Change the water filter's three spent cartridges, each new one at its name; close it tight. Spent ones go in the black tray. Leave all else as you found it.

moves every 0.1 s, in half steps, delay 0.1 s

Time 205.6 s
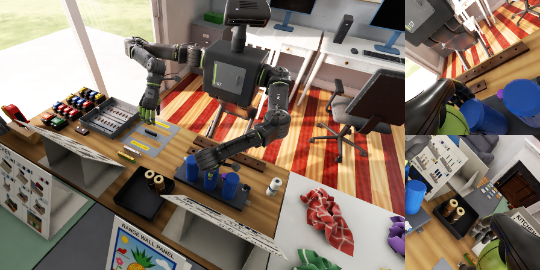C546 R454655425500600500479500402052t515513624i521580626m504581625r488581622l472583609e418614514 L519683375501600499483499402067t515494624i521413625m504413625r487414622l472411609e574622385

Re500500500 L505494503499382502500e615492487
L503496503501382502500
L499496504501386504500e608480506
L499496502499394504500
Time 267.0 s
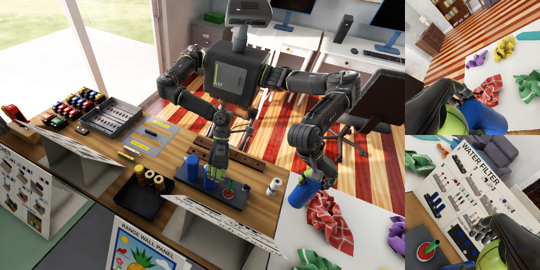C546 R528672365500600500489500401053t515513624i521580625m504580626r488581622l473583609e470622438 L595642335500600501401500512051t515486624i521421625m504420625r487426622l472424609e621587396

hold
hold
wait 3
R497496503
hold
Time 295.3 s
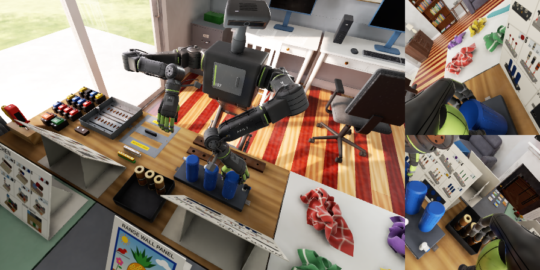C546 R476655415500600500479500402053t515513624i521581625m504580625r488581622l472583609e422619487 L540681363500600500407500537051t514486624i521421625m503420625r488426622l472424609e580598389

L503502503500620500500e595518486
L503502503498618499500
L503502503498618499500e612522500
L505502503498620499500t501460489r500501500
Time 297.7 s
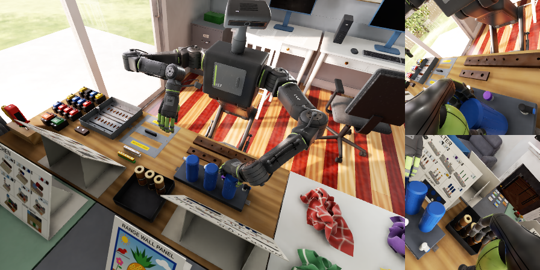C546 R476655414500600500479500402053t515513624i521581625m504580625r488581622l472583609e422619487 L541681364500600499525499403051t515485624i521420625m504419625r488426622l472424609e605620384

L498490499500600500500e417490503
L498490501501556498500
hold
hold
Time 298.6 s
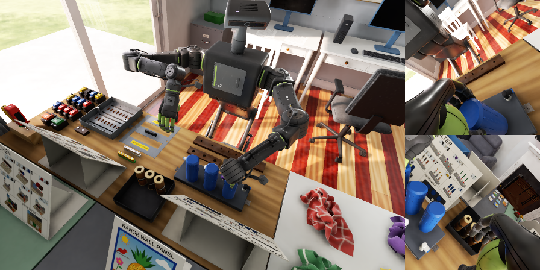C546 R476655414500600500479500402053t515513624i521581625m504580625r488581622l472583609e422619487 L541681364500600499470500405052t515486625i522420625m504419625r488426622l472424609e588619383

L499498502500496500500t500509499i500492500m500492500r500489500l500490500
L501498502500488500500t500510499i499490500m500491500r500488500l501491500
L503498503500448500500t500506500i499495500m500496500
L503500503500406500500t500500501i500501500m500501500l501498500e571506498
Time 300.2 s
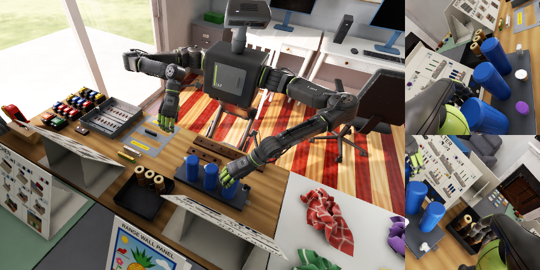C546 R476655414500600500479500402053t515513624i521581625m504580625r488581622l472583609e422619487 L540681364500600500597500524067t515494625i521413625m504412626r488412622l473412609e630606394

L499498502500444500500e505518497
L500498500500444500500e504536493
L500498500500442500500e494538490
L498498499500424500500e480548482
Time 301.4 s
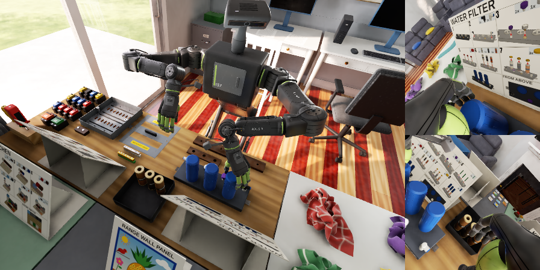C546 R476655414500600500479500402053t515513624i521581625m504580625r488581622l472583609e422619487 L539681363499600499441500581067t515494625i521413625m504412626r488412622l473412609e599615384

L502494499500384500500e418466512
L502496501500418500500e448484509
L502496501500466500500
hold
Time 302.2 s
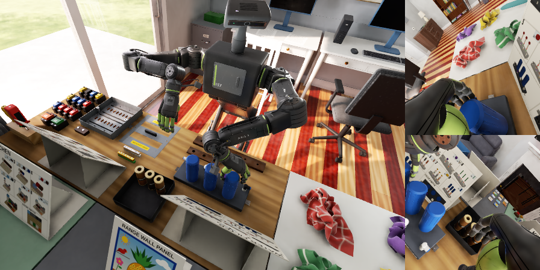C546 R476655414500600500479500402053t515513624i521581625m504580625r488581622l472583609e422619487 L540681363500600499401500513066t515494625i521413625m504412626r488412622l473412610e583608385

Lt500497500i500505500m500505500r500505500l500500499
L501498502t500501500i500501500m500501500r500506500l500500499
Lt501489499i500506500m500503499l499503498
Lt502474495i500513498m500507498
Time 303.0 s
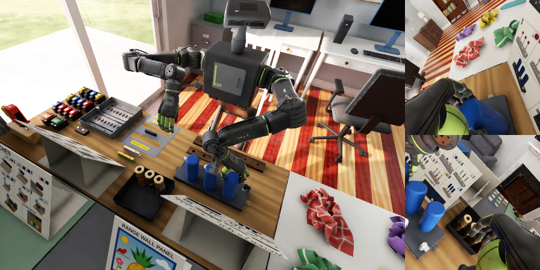C546 R476655414500600500479500402053t515513624i521581625m504580625r488581622l472583609e422619487 L539681363500600499401500513052t515485624i521419625m504418625r488422622l472420609e583608385

L503500503502610501500t500486498i500509499m501507499e551470501
L503500503500616500500t498490499i500507500m501505500
L501500502500618500500t497493499i500505500m500504500e581478505
L501500504499620502500t497494499i500503500m500503500
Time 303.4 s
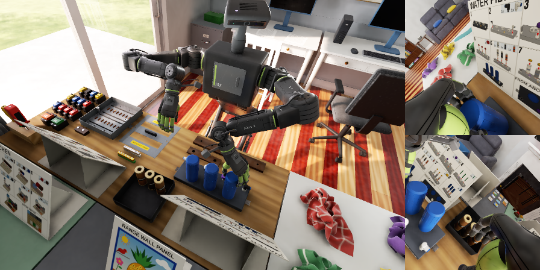C546 R476655415500600500479500402053t515513624i521581625m504580625r488581622l472583609e422619487 L539682363500600500435500576053t517487625i521420625m504419625r488426622l472423609e593603386

L502500507499620502500t497494499
L505500505500618500500
L505500503500610500500t498492499
L505500503499600502500t497491499i500505499
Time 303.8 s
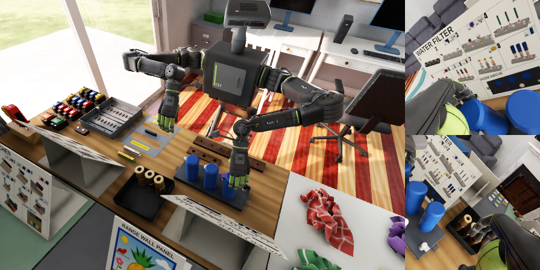C546 R476655414500600500479500402053t515513624i521581625m504580625r488581622l472583609e422619487 L539682364501600501518499598054t516488624i521420626m504419626r488426622l472423609e615603388

L505500503499590502500t497491499m500504499
L506500502499574502500
L506498502499562502500
L506498502500556500500
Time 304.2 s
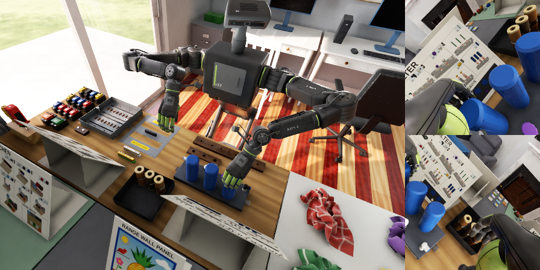C546 R476655414500600500479500402053t515513624i521581625m504580625r488581622l472583609e422619487 L539682365501600500576499565054t516487624i522420625m504418625r488426622l472423609e629605393

L504498499500554500500i499506500e508516500
L504498499500554500500m501506499e511538497
L506498500499558502500
L506498500501560502500t498491499
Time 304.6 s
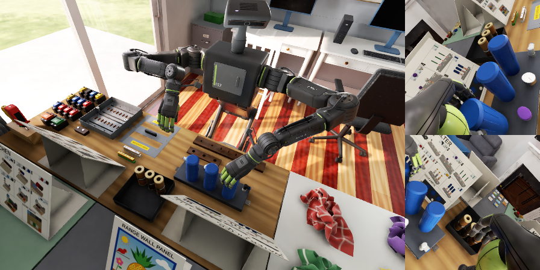C546 R476655414500600500479500402053t515513624i521581625m504580625r488581622l472583609e422619487 L540682365501600500596499529054t515487624i521419625m504418625r488426622l472423609e631609393

L504498499502560501500
L504498499500570500500
L505498497500584500500e452524477
L505498497500598500500
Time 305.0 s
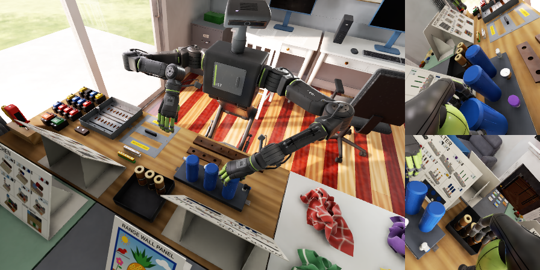C546 R476655414500600500479500402053t515513624i521581625m504580625r488581622l472583609e422619487 L540682365500600500598500481053t515487624i521419625m504418625r488425622l472423609e629617391

L505498497500608500500i500508499r500502499
L503498497500614500500e392514471
L502498499500618500500
L502498499500618500500e385504488
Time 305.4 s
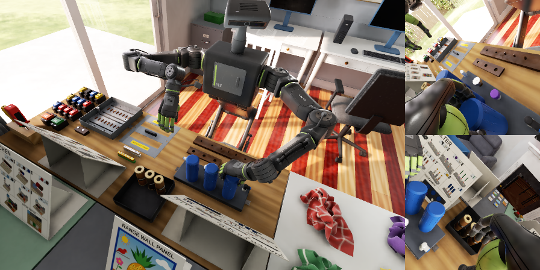C546 R476655414500600500479500402053t515513624i521581625m504580625r488581622l472583609e422619487 L541682364500600500556500417053t515487624i521419625m504418625r487426621l472423609e611621385

L501498498500618500500
L500498500500600500500i499506500r500501500e415494502
L499498502500554500500
hold
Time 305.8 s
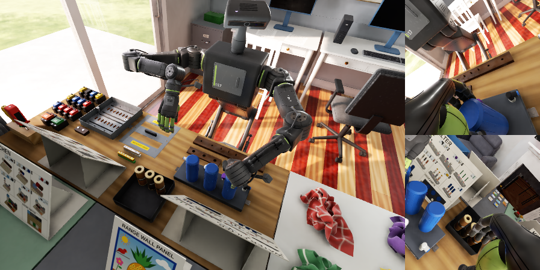C546 R476655414500600500479500402053t515513624i521581625m504580625r488581622l472583609e422619487 L541682364499600501476500403053t514488624i521420625m505419625r487426621l472423609e590621383

hold
Li500504500m500504500
hold
hold
L499498502500502500500t499491500m500504499
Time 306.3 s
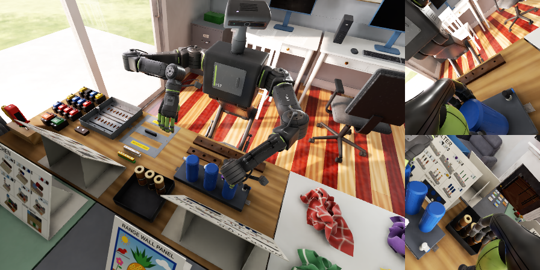C546 R476655414500600500479500402053t515513624i521581625m504580625r488581622l472583609e422619487 L541682364500600501469500405054t515488624i521420626m504419626r487427621l472423609e588620383

hold
Lt499492500
hold
hold
L499498502498498499500t499495500i500503500m500502500
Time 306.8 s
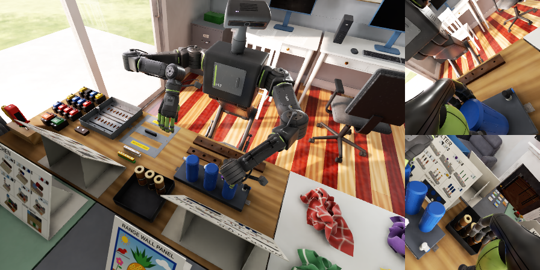C546 R476655414500600500479500402053t515513624i521581625m504580625r488581622l472583609e422619487 L541682364500600501469500405054t515488625i521420626m504419625r487427621l472423609e588620383

L499498502498496499500t500499500i500501500m500501500
L499498502500496500500t500502500i500498500m500498500r500498500l500498500
L499500502500488500500t500504500i500496500m500496500r500496500l500496500
L499500504500448500500t500506500i500493500m500494500r500490500l500490500
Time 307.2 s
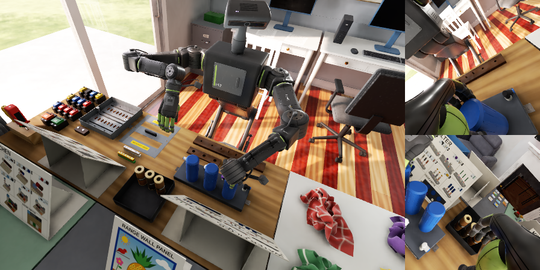C546 R476655414500600500479500402053t515513624i521581625m504580625r488581622l472583609e422619487 L541682364500600500472500404057t515490625i522419626m504417626r487426621l472422609e588620383

L503498505500406500500i499493500m500496500r500488500l501491500
L505496503500386500500t500502500i499496500r500490500e598498503
L505496503499382502500i500499500
L503498505499382502500i500501500e611492519
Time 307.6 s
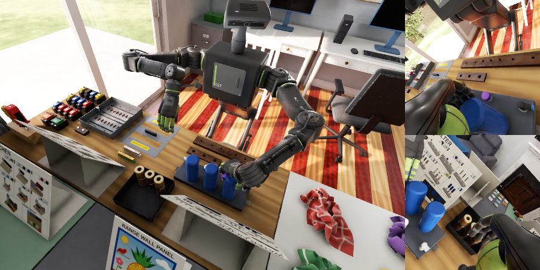C546 R476655414500600500479500402053t515513624i521581625m504580625r488581622l472583609e422619487 L540682364501600499539499408067t515494625i521412626m504413626r487413621l473413609e602621383

L499498504499384502500l500499500
L497496503499392502500e585480529
L499496504501400502500
L499496504501414504500l500499500e546472522
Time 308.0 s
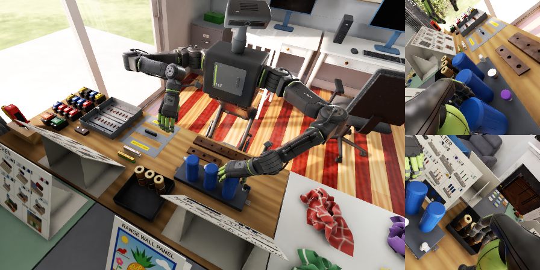C546 R476655414500600500479500402053t515513624i521581625m504580625r488581622l472583609e422619487 L540682365501600499595498468067t515494625i521412626m504413626r487412621l473411609e624618389

L497498503499430502500e525460517
L497498503500440500500
L499498502500444500500
L499496504499446502500e500474506
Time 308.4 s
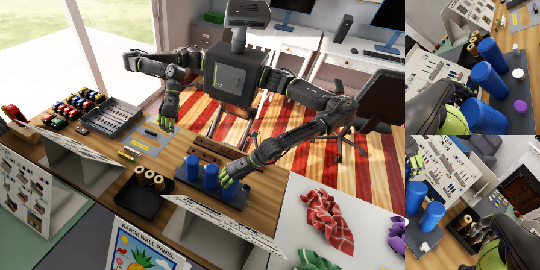C546 R476655414500600500479500402053t515513624i521581625m504580625r488581622l472583609e422619487 L540682365501600500598499520067t515494625i521412626m504413626r487412621l473410609e631610393

L499498504500444500500e502500501
L498498501500442500500e503524497
L498498499500442500500e500540492
L500498500500438500500
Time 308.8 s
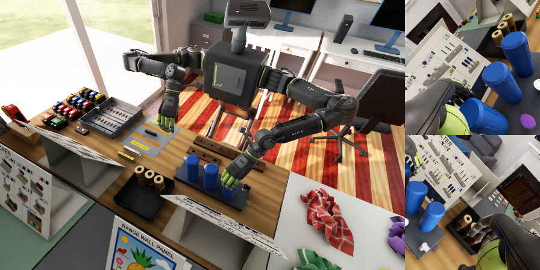C546 R476655414500600500479500402053t515513624i521581625m504580625r488581622l472583609e422619487 L540682365501600500581499558067t515494625i521412626m504413626r487412621l473410609e631609393

L501496498498424499500
L498498499498412499500
L496498499499400502500
L496498499500390500500
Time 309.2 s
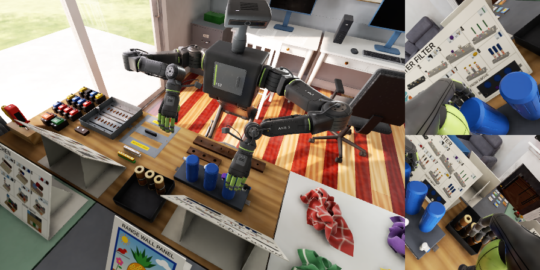C546 R476655414500600500479500402053t515513624i521581625m504580625r488581622l472583609e422619487 L540682364500600500534500594067t515494625i521412626m504413626r487412621l473410609e625614390

L498498499501384498500e387506472
L500498500501382498500
L502498501501384498500e397504489
L501500502502384499500e399470500
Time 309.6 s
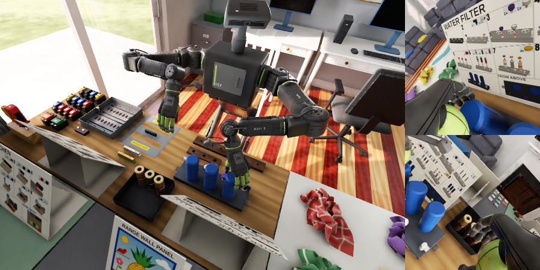C546 R476655414500600500479500402053t515513624i521581625m504580625r488581622l472583609e422619487 L539682363499600500450500587067t515494625i521412626m504413626r487412621l473410609e604616384

L502498501502382499500e402452509
L502496501501384498500e413458514
L502494501500418500500e443472512
L502494501500466500500
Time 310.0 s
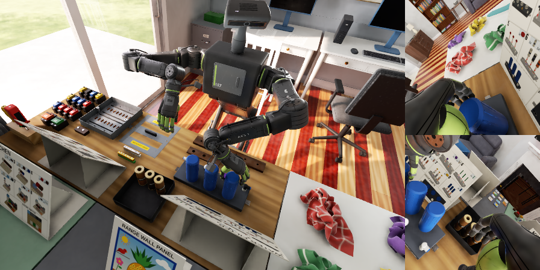C546 R476655414500600500479500402053t515513624i521581625m504580625r488581622l472583609e422619487 L539682363501600500402501520067t515494625i521412626m504413626r487412621l473410609e585609385

L504498501500492500500
hold
Lt500499500m500502500r500503500l500501500
Lt500496500i500508500m500505500r500505500l500504500
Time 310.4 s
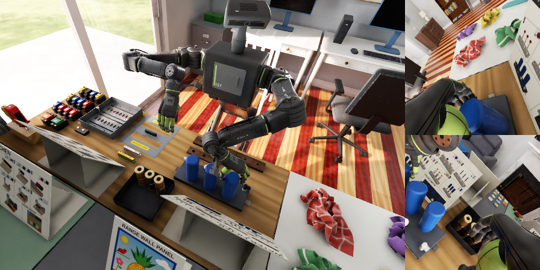C546 R476655414500600500479500402053t515513624i521581625m504580625r488581622l472583609e422619487 L540682363500600500401501512067t515494625i521412626m504413626r487412621l473411609e582607386

Lr500505500
Lt500496500i500503500m500505500r500505500l499504500
Lt500496500m500504500l499504500
Lt500496500m500501500l500503500
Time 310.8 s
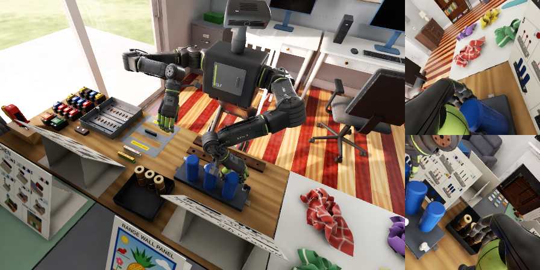C546 R476655414500600500479500402053t515513624i521581625m504580625r488581622l472583609e422619487 L540682363501600500401501512057t515489625i521417626m504418626r487419621l472417609e582607386

Lt500499500r500502500l500503500
Lt501488499i500507499m500504499r500504500l500503500
Lt501476496i500513498m500508498
Lt502471494i500516498m500510498
L501498502500502500500t501476495i499513498
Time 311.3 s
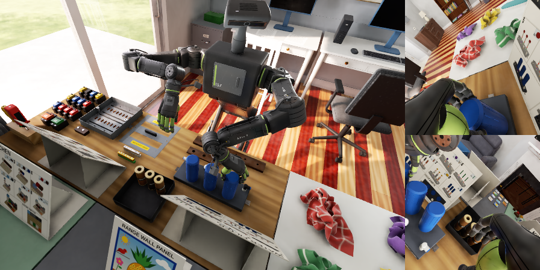C546 R476655414500600500479500402053t515513624i521581625m504580625r488581622l472583609e422619487 L540682363500600500401500512053t515486624i521419625m504418625r487423621l472421609e582607386

L502498501499536502500t501479497r500503500l500503500
L502498501499584502500t500484498i499510499m500508499
L502498501500610500500t500488498i500508499m500507499e551470501
L502498501500616500500t499491499i501506500m501506499
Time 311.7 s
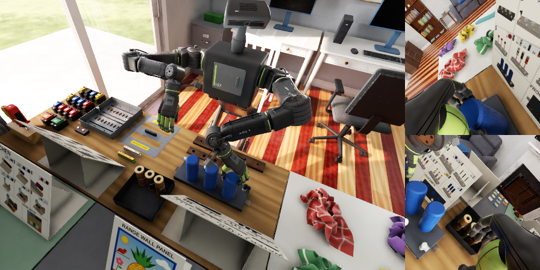C546 R476655414500600500479500402053t515513624i521581625m504580625r488581622l472583609e422619487 L539682363500600500414500551053t516486625i520419625m504419625r487425621l472423609e586605386

L501498502500616500500t499493499i501504500m501504499e580478504
L501498502498618501500t499493499i500503500
L503498505498618501500i500502500m500504500e613516509
L503498503500616500500
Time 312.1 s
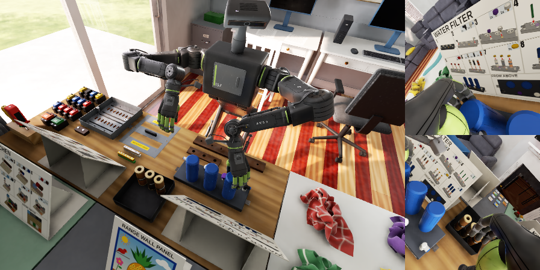C546 R476655414500600500479500402053t515513624i521581625m504580625r488581622l472583609e422619487 L539682364500600500486500599054t515488624i521420625m504420625r487426621l472424609e603601387

L503498503500610500500t499490500i500504500
L505498503499600502500e584510526
L506498502499590502500
L504498501499572502500t498492499e531492516
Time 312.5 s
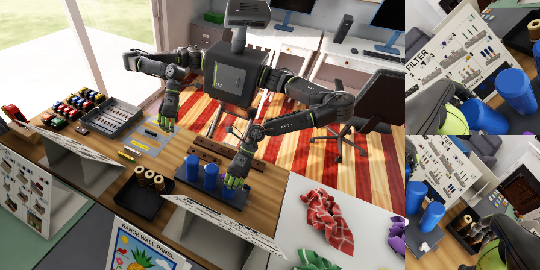C546 R476655414500600500479500402053t515513624i521581625m504580625r488581622l472583609e422619487 L539682365500600500562500579053t516487625i521419626m504419626r487426621l472424609e624604391

L504498501499556502500t497493499
L504498499500550500500
L502498499500548500500e508512500
L502498499500550500500e514544495
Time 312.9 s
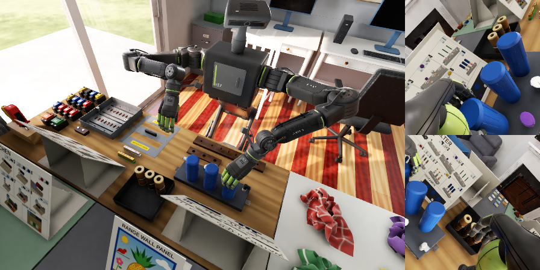C546 R476655414500600500479500402053t515513624i521581625m504580625r488581622l472583609e422619487 L540683365500600499590500544054t516487624i521419626m504419626r487426621l472424609e629603394

L505498497502552501500e514562493
L505498497502554501500
L504498499502556501500
L504498499502564501500
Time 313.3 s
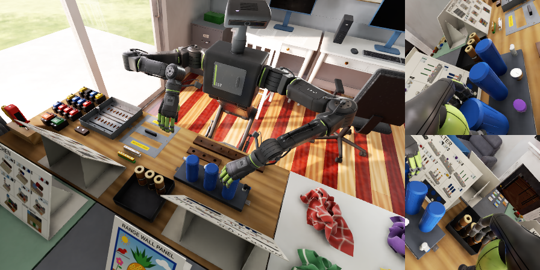C546 R476655414500600500479500402053t515513624i521581625m504580625r488581622l472583609e422619487 L540683365500600499600500505054t516487624i521419626m504419626r487426621l472424609e631612393

L505498497502578501500
L505498497500590500500e443524475
L505498497500602500500
L503498497501612498500m501507498
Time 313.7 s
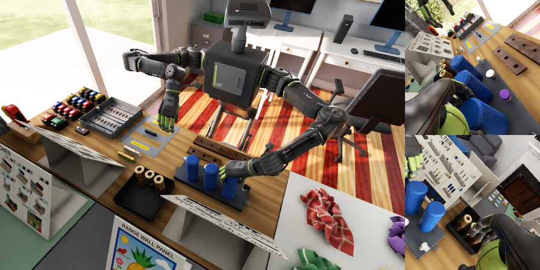C546 R476655414500600500479500402053t515513624i521581625m504580625r488581622l472583609e422619487 L541683365500600499584500446054t516487624i521418626m504418626r487426621l472424609e624619389

L502498499501616498500e383512473
L502498499501616498500
L501498498501618498500t498493499i499506499r500501500e382500492
L501498498501612498500t499492499m500507499
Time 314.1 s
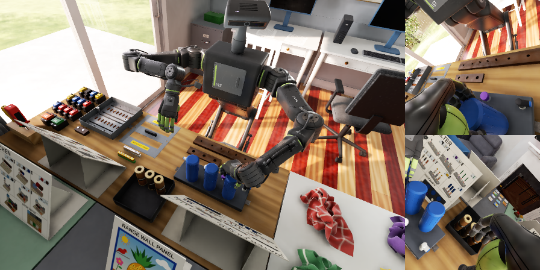C546 R476655414500600500479500402053t515513624i521581625m504580625r488581622l472583609e422619487 L541683364499600499512499401054t515487624i521419626m504418625r487425621l472424609e602622383

L500496500501572498500
L499496502501526498500
L501496502
L501496502501500498500i500505500
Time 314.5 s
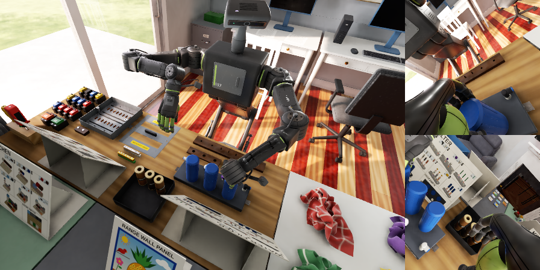C546 R476655414500600500479500402053t515513624i521581625m504580625r488581622l472583609e422619487 L541683364499600500469500405053t515487624i521419625m504419625r487426621l472424609e589622383

hold
Lt499493499i500504500m501504499
L501496502500498500500t500497500i500501500m500502500
L501496502500496500500t500501500i500499500m500499500r500499500l500499500
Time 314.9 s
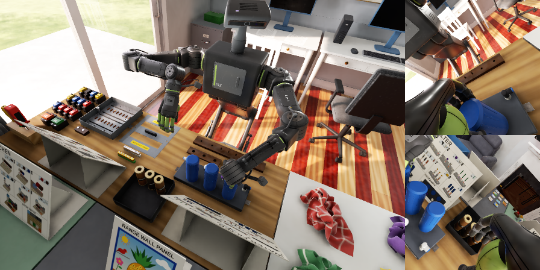C546 R476655414500600500479500402053t515513624i521581625m504580625r488581622l472583609e422619487 L541683364500600500469500405054t515488624i521419625m504419625r487426621l472424609e588622383

L501496502501496498500t500503500i500497500m500497500r500497500l500497500
L501496502500490500500t500505500i500495500m500495500r500494500l500494500
L501498504500452500500t500506500i500494500m500494500r500487500l501490500e529498499
L501498504498410499500t500504500i500496500m500497500
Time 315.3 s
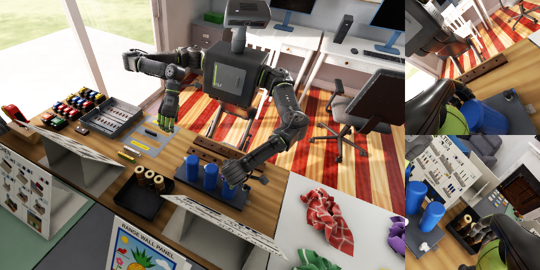C546 R476655414500600500479500402053t515513624i521581625m504580625r488581622l472583609e422619487 L540683364500600500478500403062t514491624i521415625m504415626r487422622l472419609e589622383

L503498503500388500500e596498505
L503498503499382502500t501500500l500499500
L503498505499382502500l500498500
L501496504499384502500e605490526
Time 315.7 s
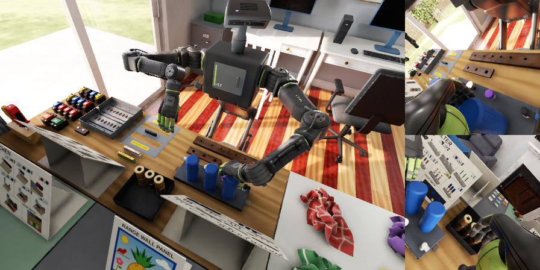C546 R476655414500600500479500402053t515513624i521581625m504580625r488581622l472583609e422619487 L541683364501600499557499418067t515494624i521412625m504413626r487412621l473412609e608621384

L499496504501390502500
L497496503501400502500e569474529
L497498503499412502500
L497496503499428502500e526460517
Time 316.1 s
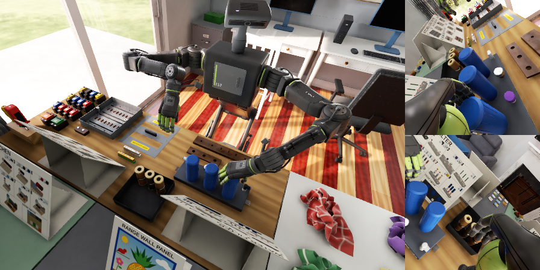C546 R476655414500600500479500402053t515513624i521581625m504580625r488581622l472583609e422619487 L541683364501600500599499483067t515494624i521412625m504413626r487412621l473411609e627617390

L497496503499440502500
L497498503500444500500
L499500504500446500500e497478503
L499498504500444500500e502502501
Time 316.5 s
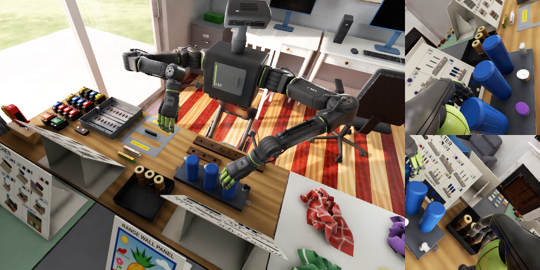C546 R476655414500600500479500402053t515513624i521581625m504580625r488581622l472583609e422619487 L540683365501600500596499529067t515494624i521412625m504413626r487412621l473411609e631609393

L499498502500442500500e505524497
L498498499500442500500e498530493
L498498499498440499500
L498498499498428499500
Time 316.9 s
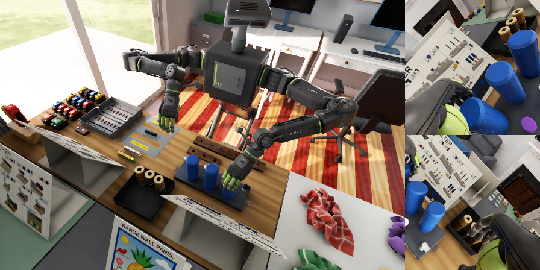C546 R476655414500600500479500402053t515513624i521581625m504580625r488581622l472583609e422619487 L540683365501600501575499566067t515494624i521412625m504413626r487412621l473411609e632612393

L498496499499416502500
L496496499500404500500e425494472
L498498499500392500500
L499498498499384498500e389494473
